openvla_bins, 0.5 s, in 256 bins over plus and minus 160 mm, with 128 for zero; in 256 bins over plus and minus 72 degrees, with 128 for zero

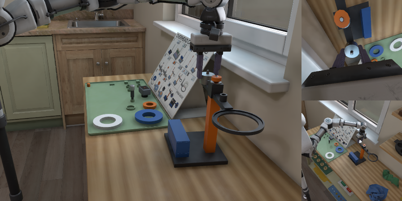R 173 -81 853, -1 92 39, -99 3 -11, 40. Base. Camera 492, 1 -92 -39

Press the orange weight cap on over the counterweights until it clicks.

128 124 126 128 128 128 131 128 128 128
